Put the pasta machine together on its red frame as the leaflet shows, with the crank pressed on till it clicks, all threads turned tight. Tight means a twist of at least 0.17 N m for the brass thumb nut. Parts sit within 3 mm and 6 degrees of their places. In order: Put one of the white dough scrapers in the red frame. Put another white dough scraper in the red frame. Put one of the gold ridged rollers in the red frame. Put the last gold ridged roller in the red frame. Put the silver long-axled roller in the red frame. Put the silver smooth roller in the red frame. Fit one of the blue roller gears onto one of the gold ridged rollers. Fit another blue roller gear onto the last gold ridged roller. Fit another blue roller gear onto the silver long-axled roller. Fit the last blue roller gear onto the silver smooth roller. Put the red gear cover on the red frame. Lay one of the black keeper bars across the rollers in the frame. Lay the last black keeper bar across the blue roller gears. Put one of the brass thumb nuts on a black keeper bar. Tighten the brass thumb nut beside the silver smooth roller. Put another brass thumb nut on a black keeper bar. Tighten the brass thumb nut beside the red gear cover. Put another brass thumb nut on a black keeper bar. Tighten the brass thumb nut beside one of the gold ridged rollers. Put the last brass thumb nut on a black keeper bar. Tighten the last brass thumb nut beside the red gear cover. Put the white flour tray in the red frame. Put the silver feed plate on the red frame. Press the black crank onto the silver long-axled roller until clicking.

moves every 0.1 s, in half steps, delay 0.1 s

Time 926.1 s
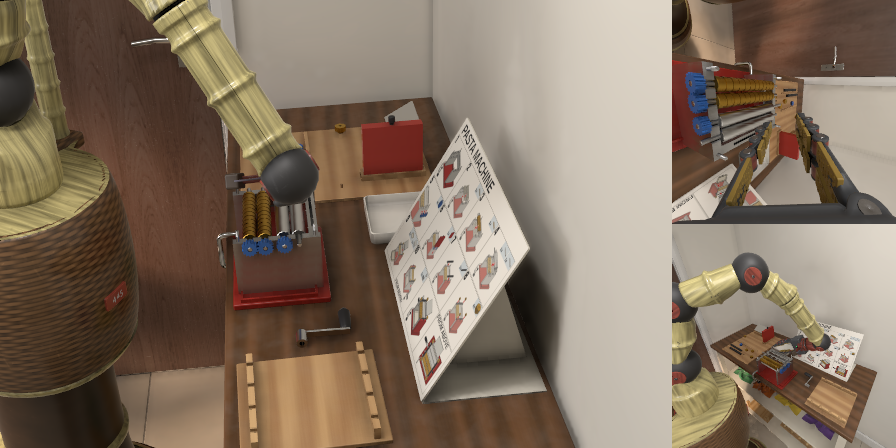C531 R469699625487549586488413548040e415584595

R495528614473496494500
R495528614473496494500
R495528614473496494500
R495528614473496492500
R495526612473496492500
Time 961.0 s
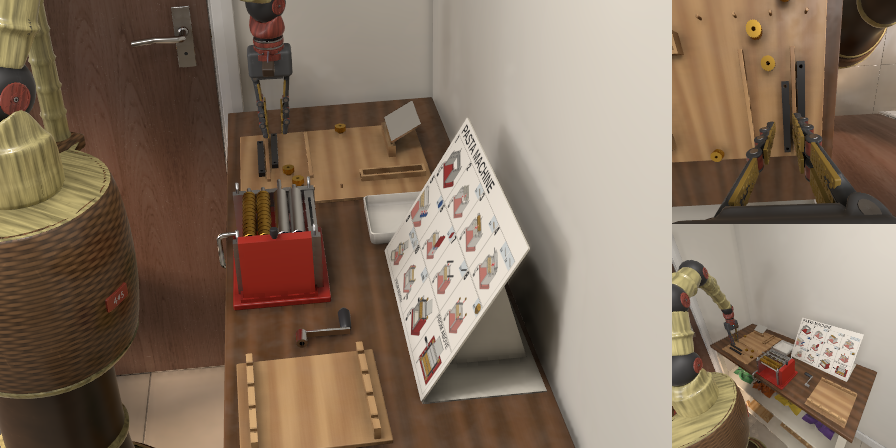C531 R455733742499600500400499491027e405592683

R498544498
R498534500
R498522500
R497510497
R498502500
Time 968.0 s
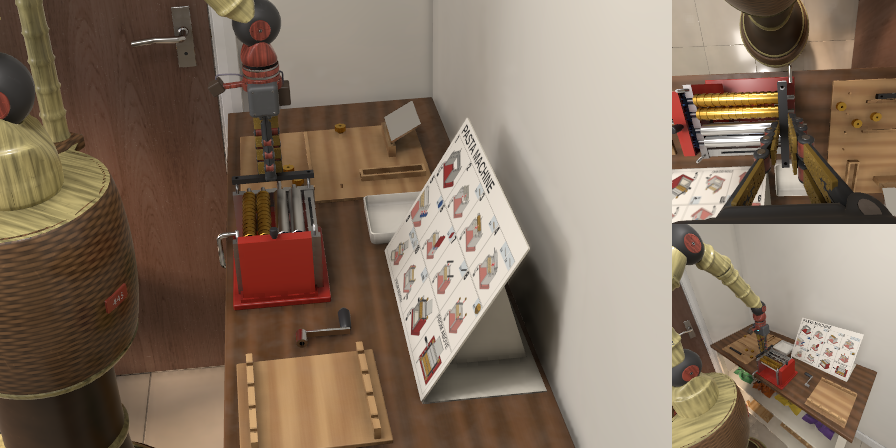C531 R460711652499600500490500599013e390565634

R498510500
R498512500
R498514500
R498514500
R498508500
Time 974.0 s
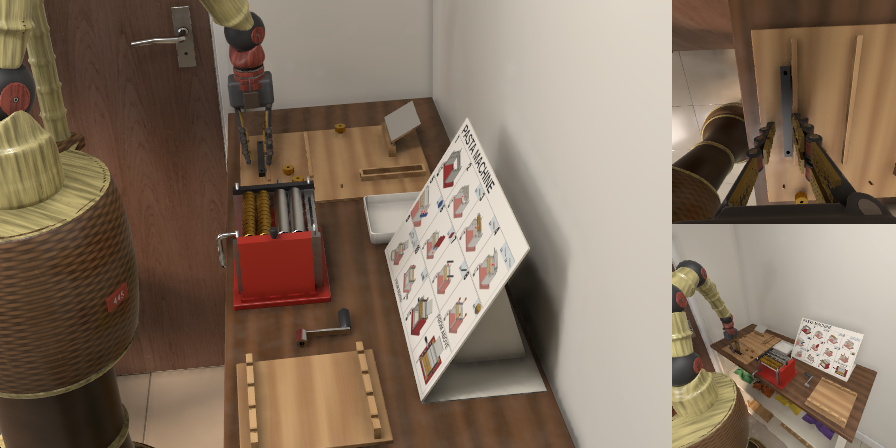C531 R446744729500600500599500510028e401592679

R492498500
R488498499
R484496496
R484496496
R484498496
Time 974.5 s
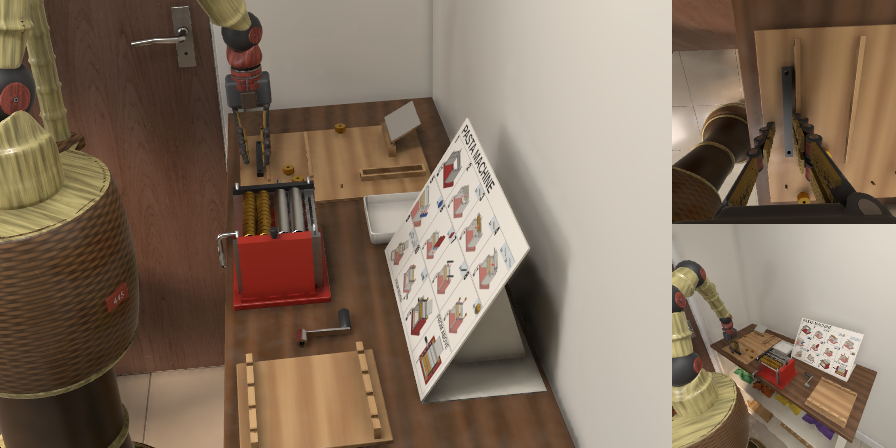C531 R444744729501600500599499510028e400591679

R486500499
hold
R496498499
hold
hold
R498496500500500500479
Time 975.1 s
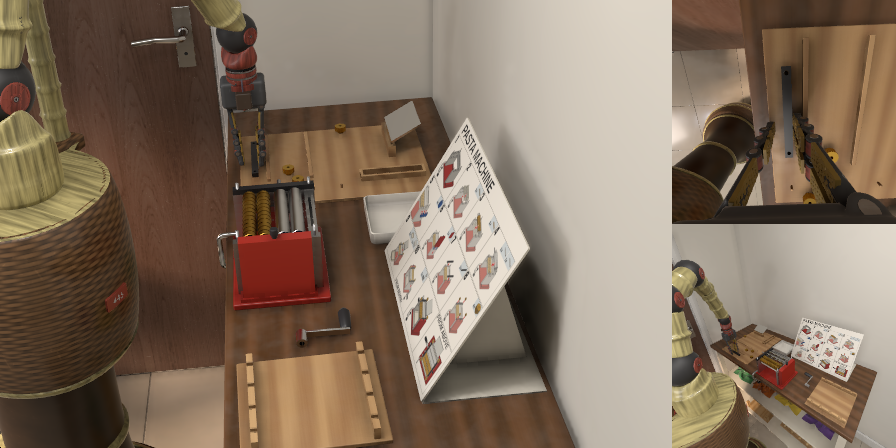C531 R442744729501600500599499510028e399591679

hold
hold
hold
hold
hold
hold
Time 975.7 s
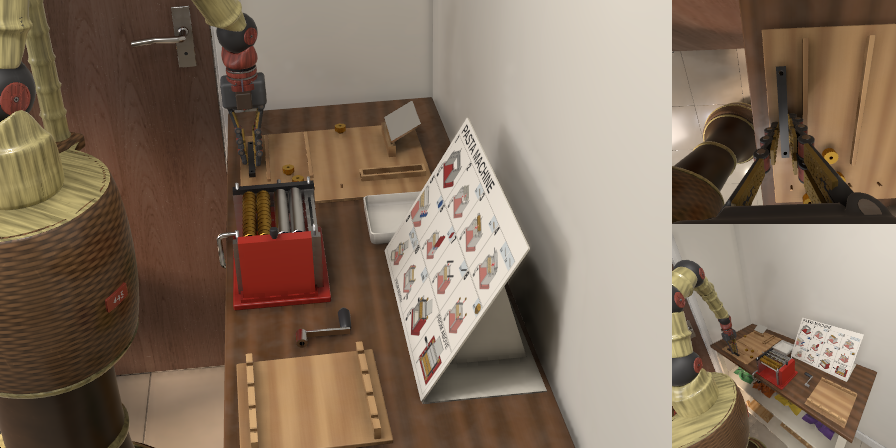C531 R442744729500600500599500510014e400591679

hold
R498482498
R497456497
R497424497500492500500
R497400495500478500500
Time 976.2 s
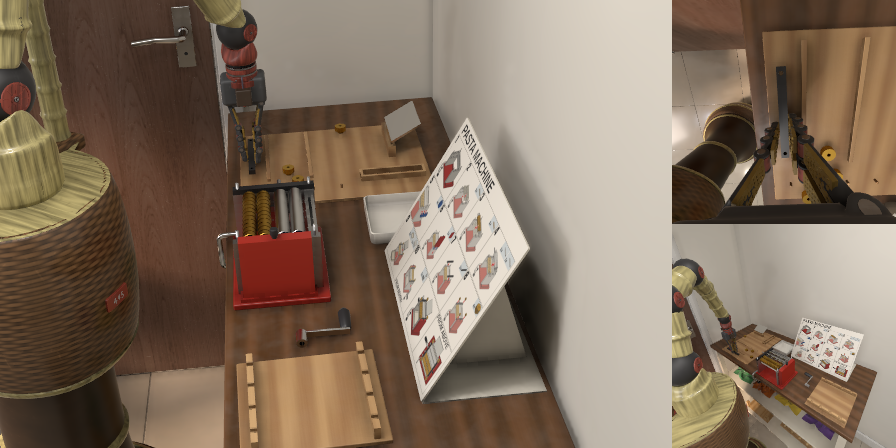C531 R442741729501600500599499510013e398589677

R502398480500468500500
R509414449498462502500
R516440420498460502500
R522456400500460502500
R523468390498460500500
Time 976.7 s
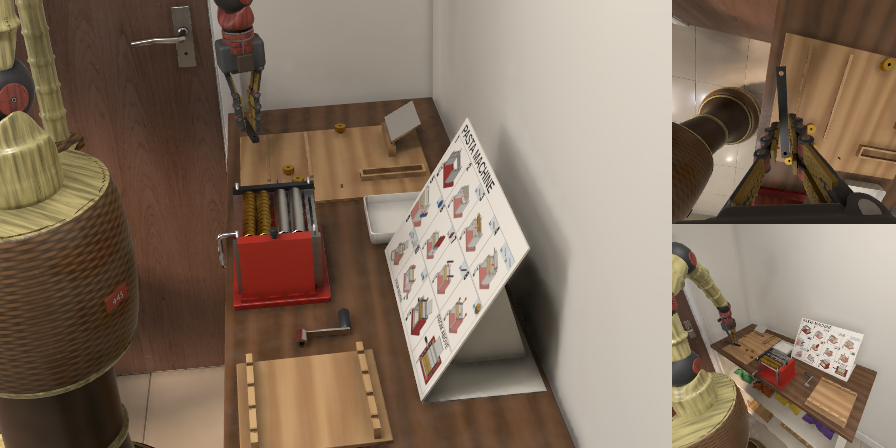C531 R444719719501600500593499537013e392575665

R524474386498460500500
R522478386498462500500
R524480384498462500500
R524480384496462499500
R524480384496462499500
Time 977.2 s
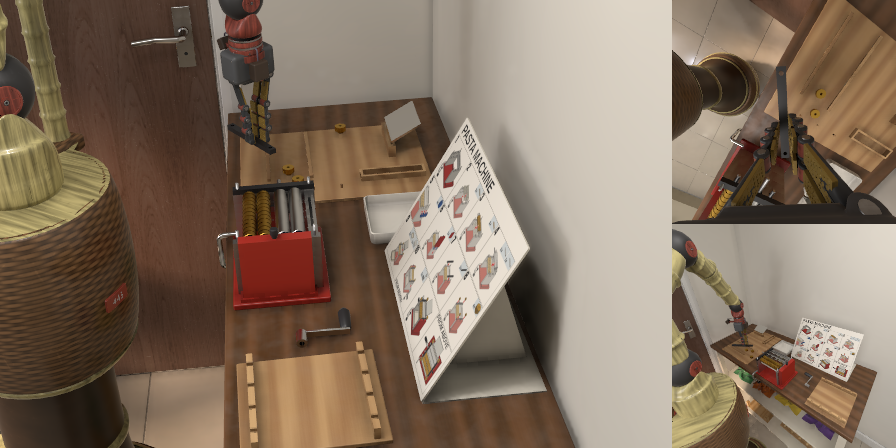C531 R451713691500600502575499566013e389568649

R524482384496464499500
R524480382498464500500
R524480382498462500500
R524480384496462499500
R524480384496462499500
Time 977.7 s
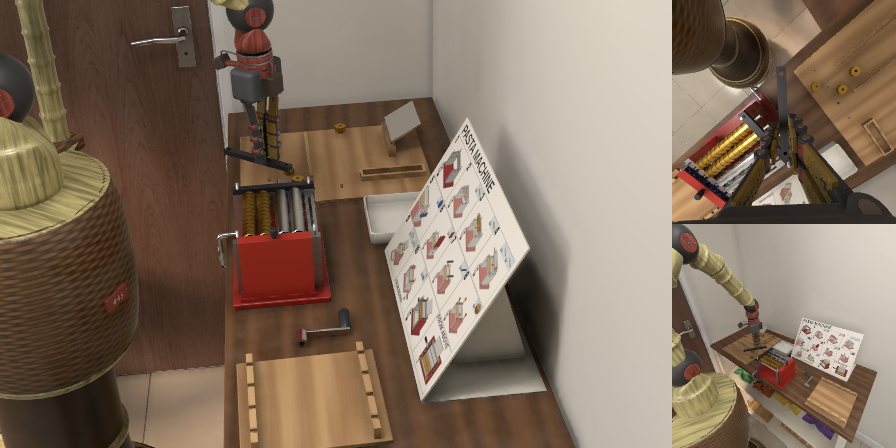C531 R458709661499600502549499587013e387565636

R524478384496462499500
R524480382498462500500
R524480382498462500500
R524482384496462499500
R524484384496462499500
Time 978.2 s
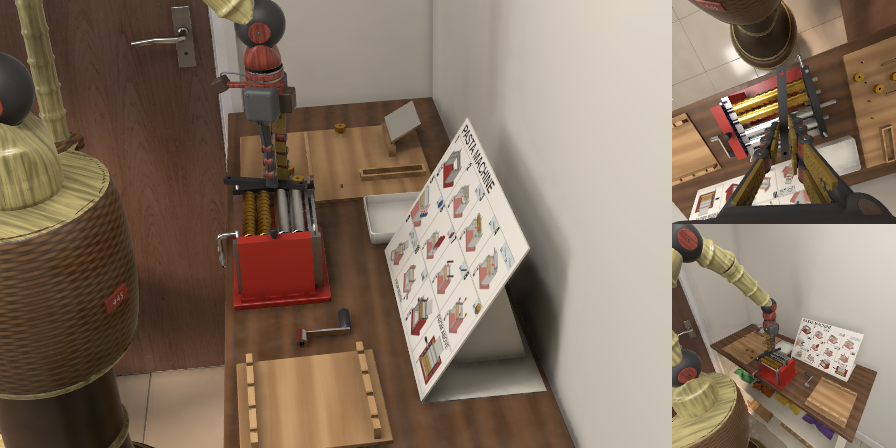C531 R465704632499600502518498598013e388563626

R520498402496466499500
R513520433498472500500
R506530466496482499500
R501526488
R498512498498498500500
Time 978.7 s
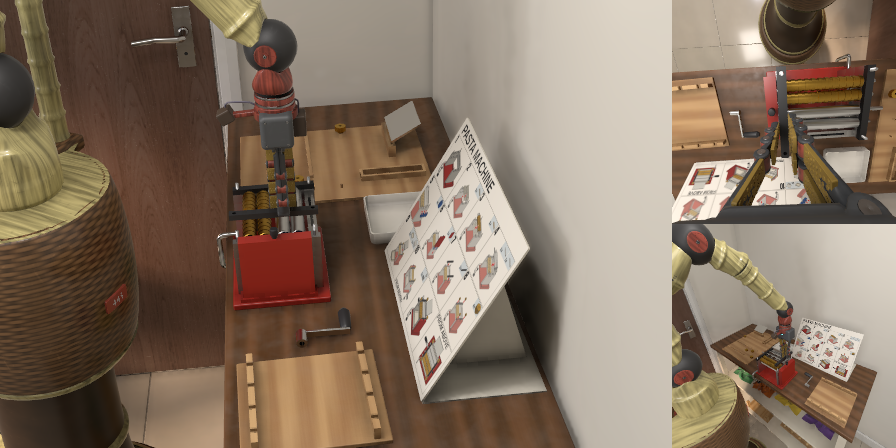C531 R469707611499600501491499600013e393565620

hold
hold
hold
hold
R498498500
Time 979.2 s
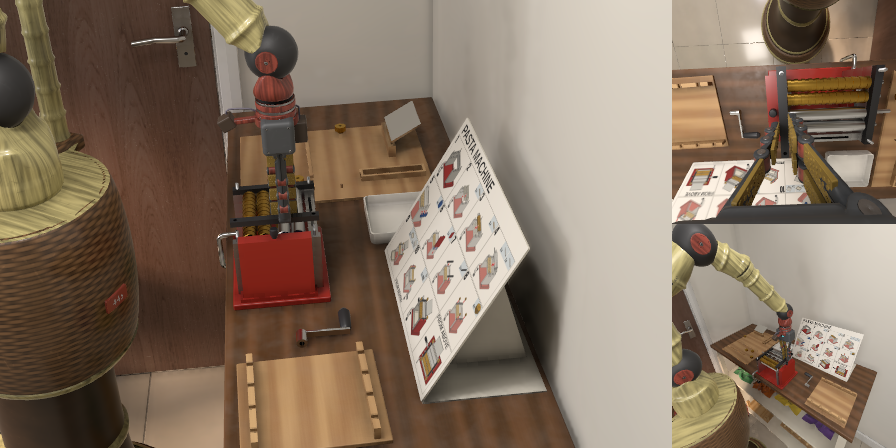C531 R469709611499600500490500600013e394566620

hold
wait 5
R498502500
R496508499500500498500
R496512499
R498510500
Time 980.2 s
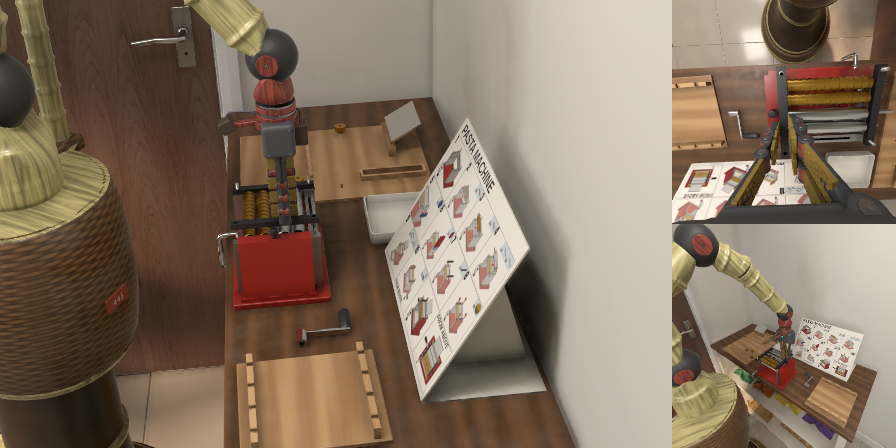C531 R469710611499600500490500600013e395567620

R498508500
R498506500
R496508499
R496508499
hold
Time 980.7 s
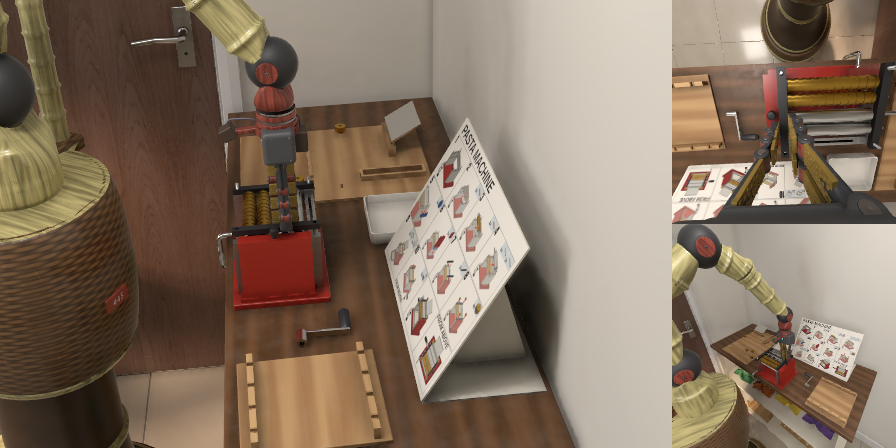C531 R469713611499600500490500600013e396568619

hold
hold
R498498500500500500510
R498498500500500500509
Re496510501
hold
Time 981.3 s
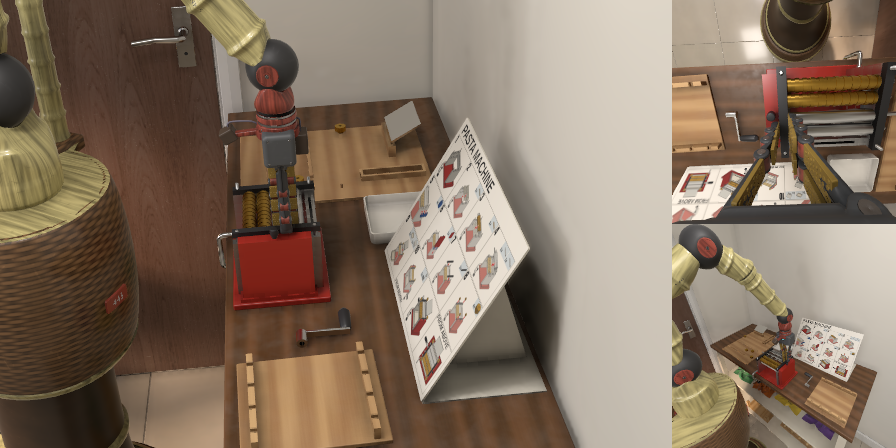C531 R470714611499600500490500600013e397568619

hold
hold
R498494500
R498478500
R496460499
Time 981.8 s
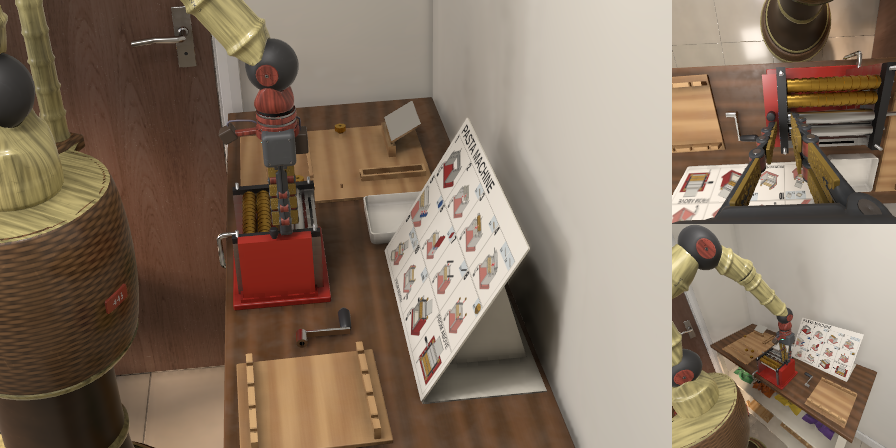C531 R470713611499600500490500600022e396569620

R496448499
R497446497
R497456497
R496472499
R498486500
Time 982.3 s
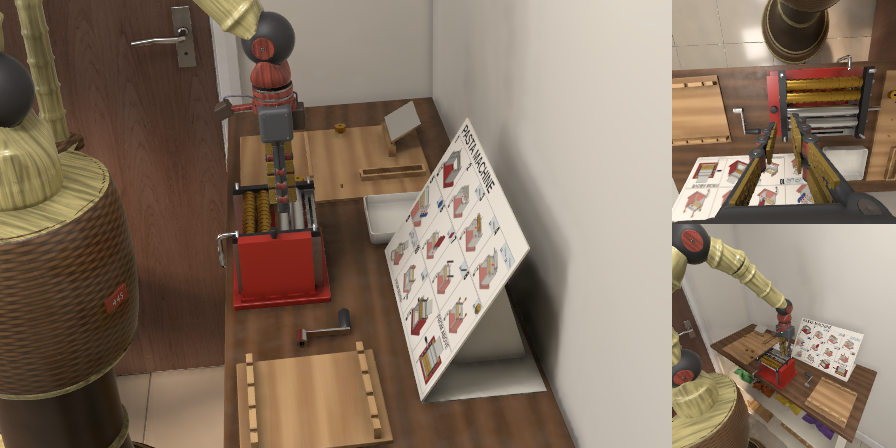C531 R469703611500600500490500600022e390564620

hold
hold
R496496499
R495496505500498498518
R491500531500488498500
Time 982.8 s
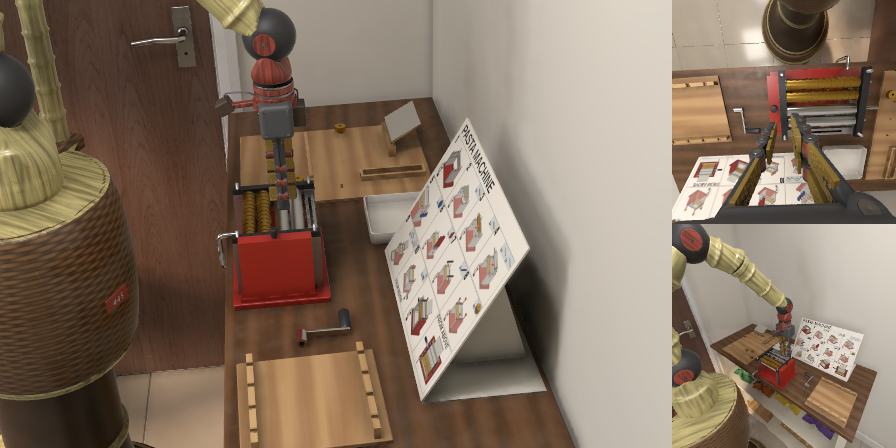C531 R469701611500600500490500600022e389564620

R488506561500478500500
R484510591500468500500
R482512607500464500500
R479512612502460500500
R479512612502460500500
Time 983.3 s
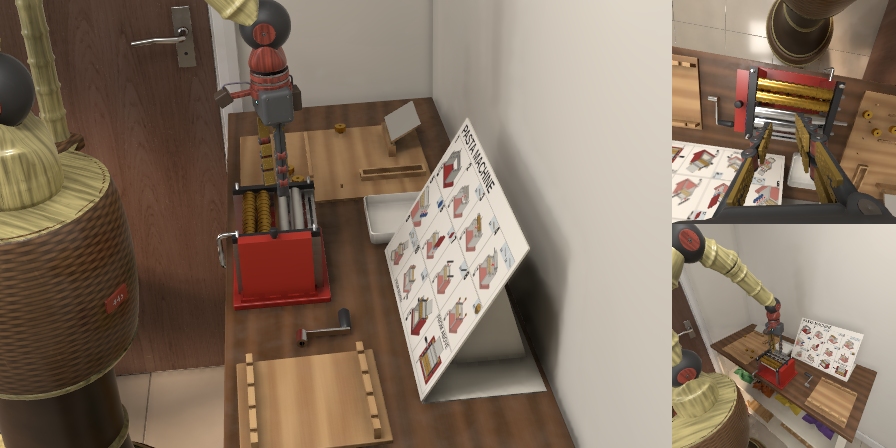C531 R466704631500600499467500594040e388564626

R479512612502460500500
R480512614502460500500
R480512614502460500500
R480512614502460500500
R479514612504458501500
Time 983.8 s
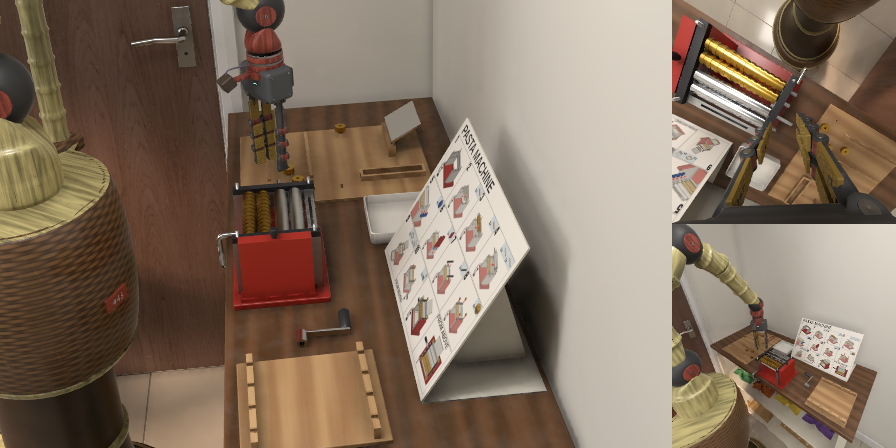C531 R461708661499600498436501577040e389565636

R480516608504458501500
R481524600502460500500
R484534591502460500500
R489556567504460501500
R493574541504460501500
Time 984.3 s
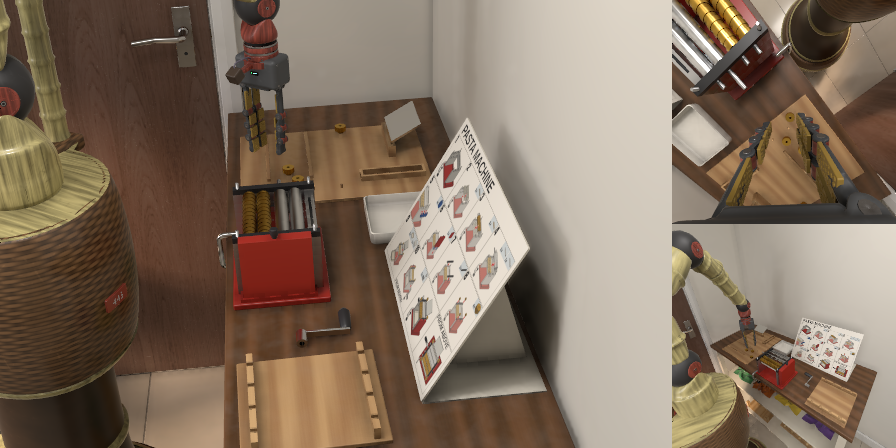C531 R457715687499600498413500549040e394570648

R496580518502468498500
R499570506502478498500
R496546499502488498500
R497524497
R498506498
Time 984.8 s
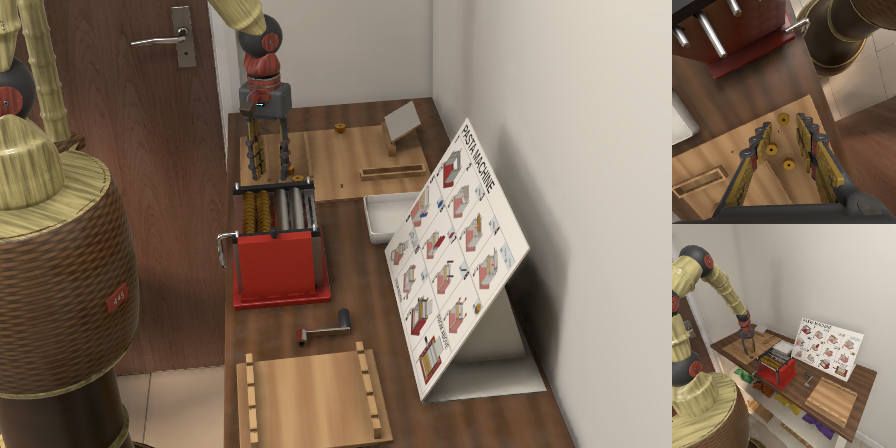C531 R457732691499600499404499529040e403579656

hold
hold
hold
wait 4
R498516502
R497534503
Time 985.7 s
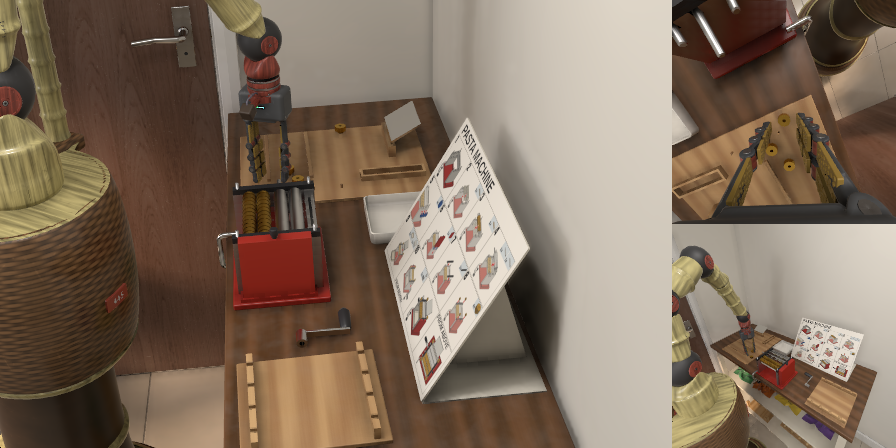C531 R457734691499600500404500529040e403580656

R498542502
R500532500
R498520498500500500500
R496508499
R496502499
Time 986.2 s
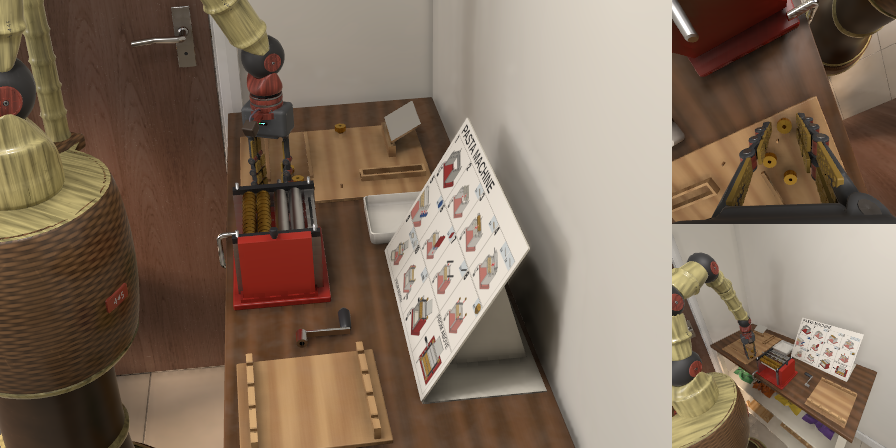C531 R457743691499600499404499529040e408585659

hold
hold
hold
R498496500500500500475
hold
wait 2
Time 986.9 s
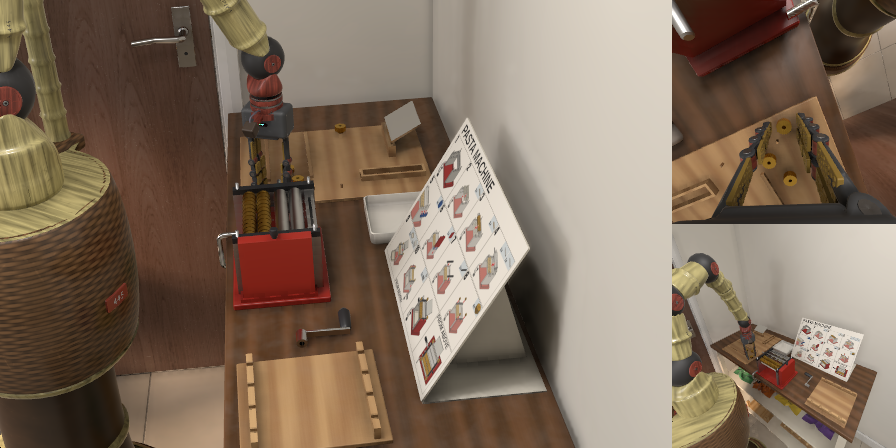C531 R457743691499600499404499529040e408586660

hold
hold
hold
hold
hold
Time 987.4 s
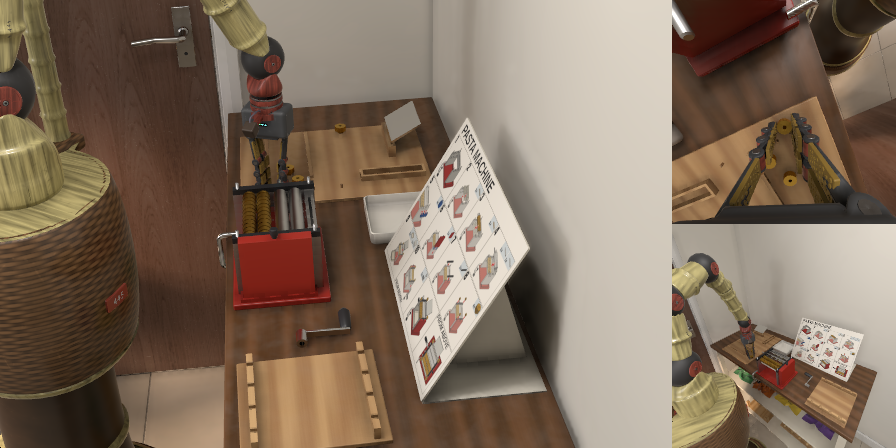C531 R457743691499600499404499529022e408586660

R498496498500500500490
R497482497
R496456499500498498500
R499426494500492498500
R505404485500482500500
R518402465500474502500
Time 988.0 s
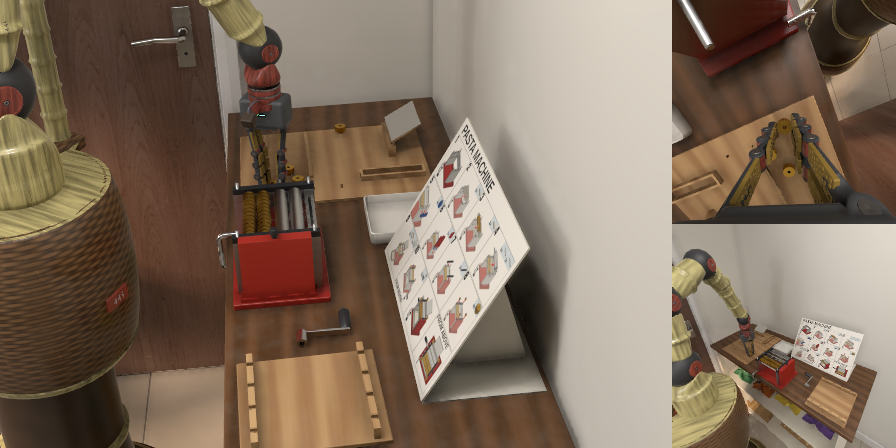C531 R457738691500600499404500528022e404581657

R532414440500468502500
R545428420500466502500
R551436411500468500500
R549440409498468500500
R550442407498468500500
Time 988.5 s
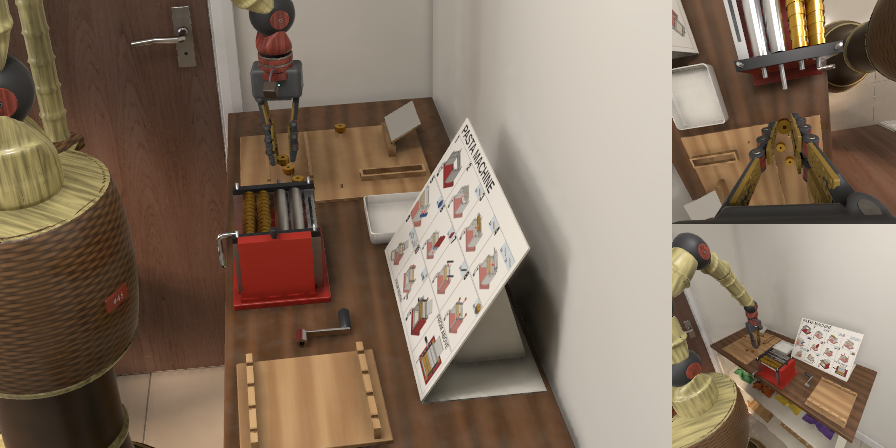C531 R464716678499600501400499503022e398570645

R546452416498472500500
R539468429498476500500
R523488452498484500500
R511502478
R499508494
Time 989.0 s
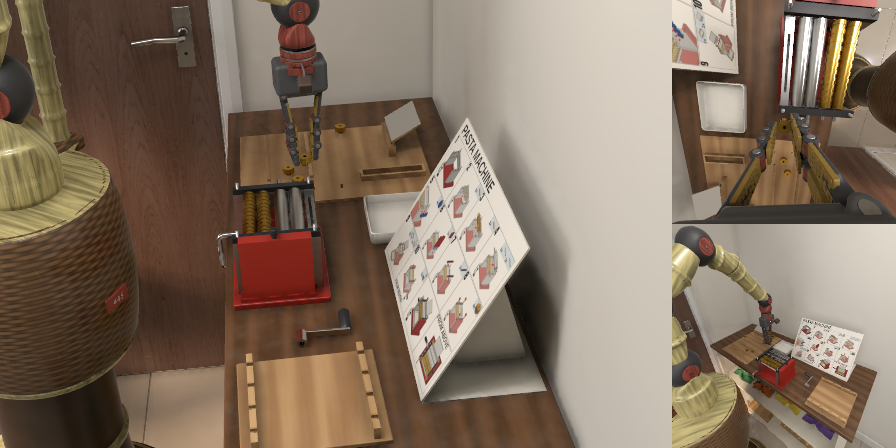C531 R477706657499600501402499478022e399568636

hold
hold
hold
hold
hold
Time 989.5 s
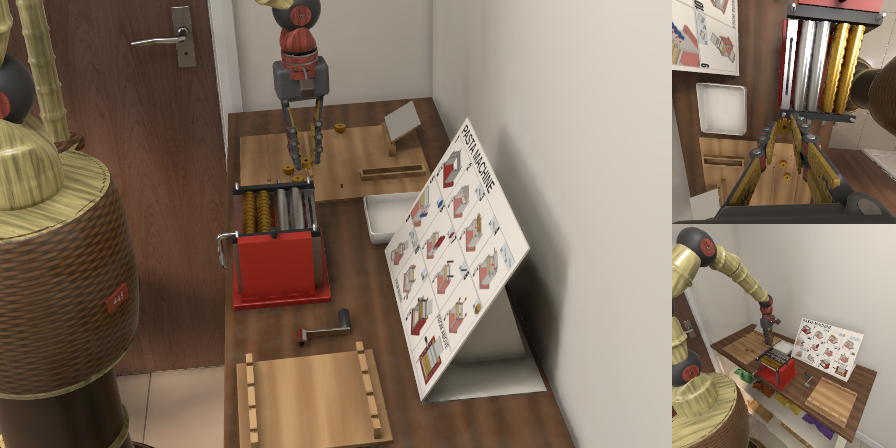C531 R477707656499600500403499477022e400568636

R498498500
hold
hold
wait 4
R499498494
R499502487500498500500
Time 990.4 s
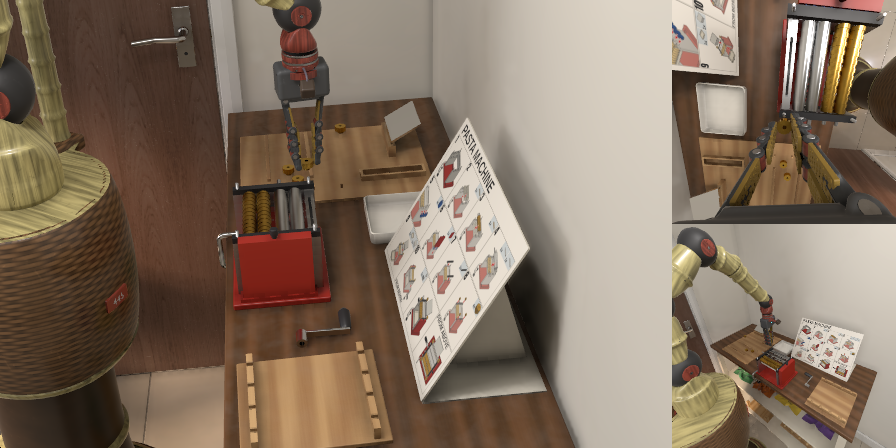C531 R477707656499600500403499478022e400568636

R499504485
R499504487
R499502494
R498504498
R498504500
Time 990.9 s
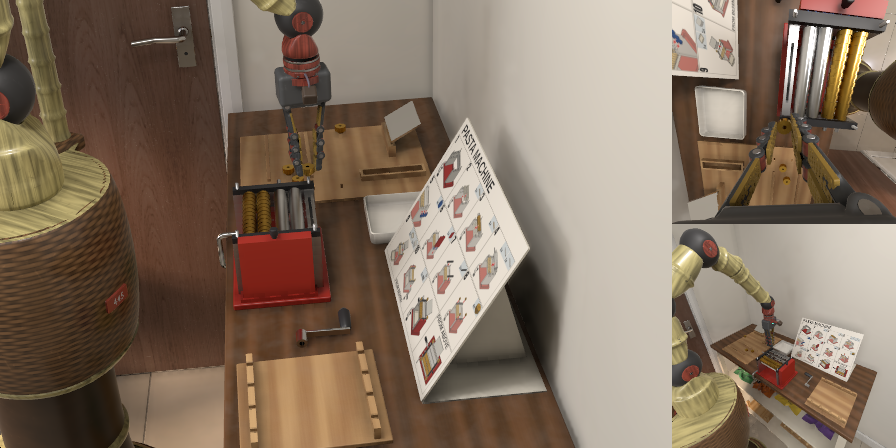C531 R478709654499600500403499477022e401569636

R496504499
R496504499
R496506499
R498506500
R498504500
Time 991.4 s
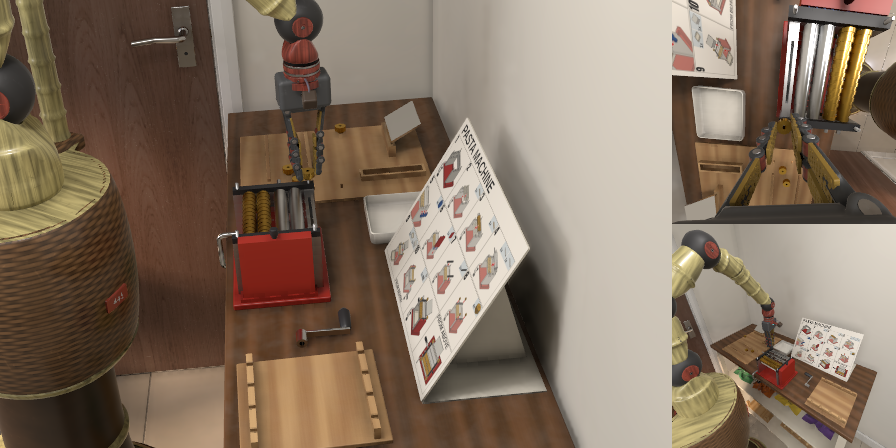C531 R478711654499600500403499477022e402570636

hold
hold
R498496498500546500500
R498496498500592500500
R498496498498614500500
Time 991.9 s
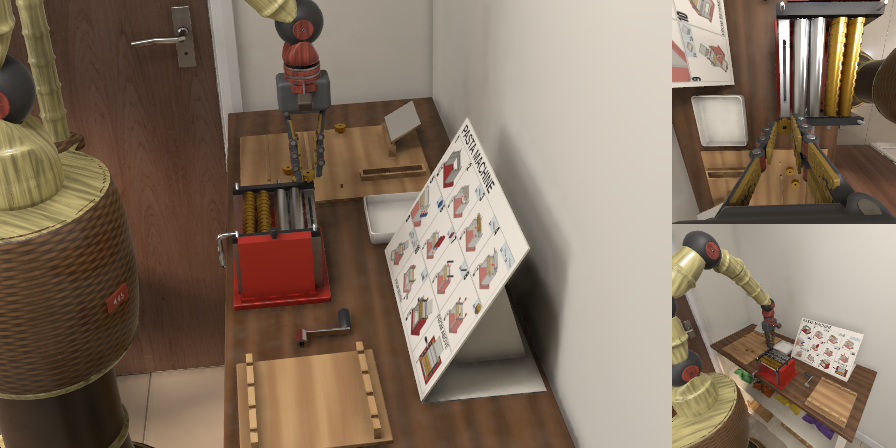C531 R478712654499600500400499498022e403570636

R497496497498614500500
R497496497500614500500
R497496497500614500500
R496496499500614500500
R496496499500614500500
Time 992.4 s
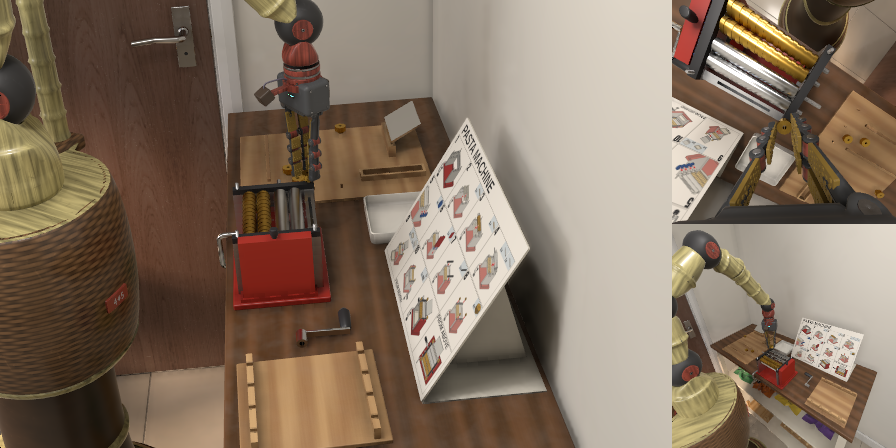C531 R478712654499600500445499584022e403570636

R496496499500614500500
R496496499500614500500
R496496499500616500500
R496496501500616500500
R496496501500614502500
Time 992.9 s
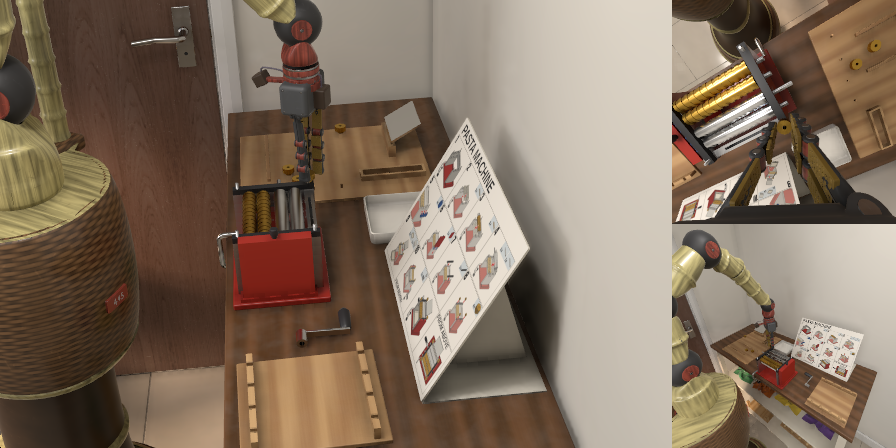C531 R478712653499600500544500590022e403570636

R496496501500614502500
R496496501500614500500
R496496501500614500500
R498496502500616500500
R498496502500616500500
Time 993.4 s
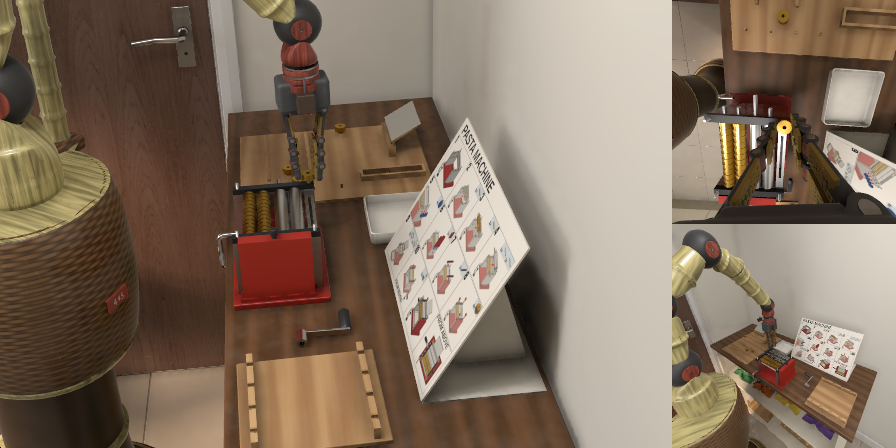C531 R477712653499600500599501510022e403570636

R498496502500614500500
R498496502500614500500
R500496502500614500500
R500496502500608500500
R500496502500570500500
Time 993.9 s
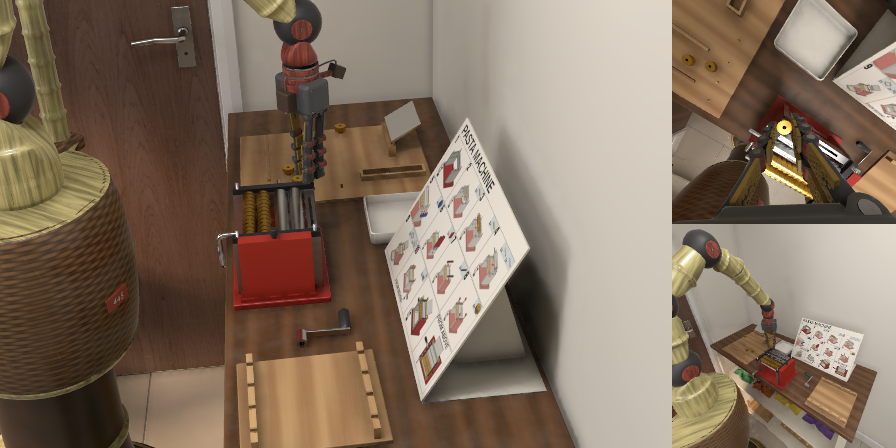C531 R477712654499600500560500420022e403570636

hold
hold
hold
R498496500500500498510
hold
hold
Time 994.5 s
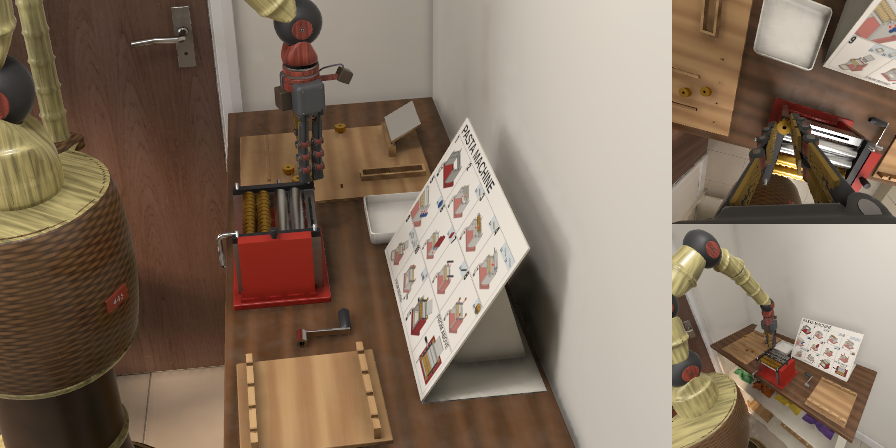C531 R477712654499600500542500409022e404570636

hold
R498496500
hold
R496496499500476500500
R496496499502430500500
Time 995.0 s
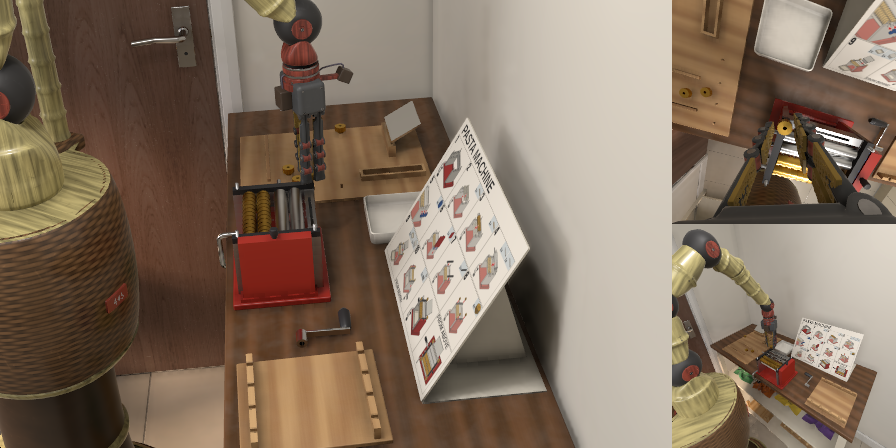C531 R477712654499600500543500410032e403570636

R497496497502396500500
R497496497500384500500
R497496497500384500500
R496496499500384500500
R498498498500384500500
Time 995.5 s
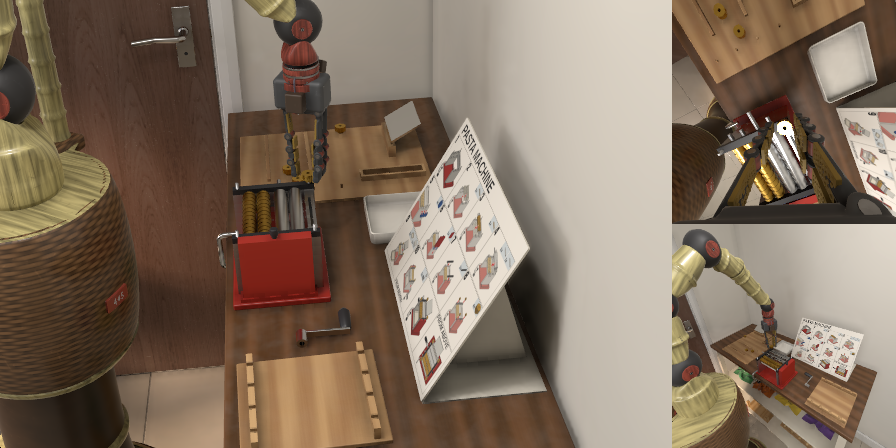C531 R477712654499600500598501480032e403569636

R498498498502382500500
R498496498502382500500
R496496499502384498500
R496496499500384498500
R496496499500382500500
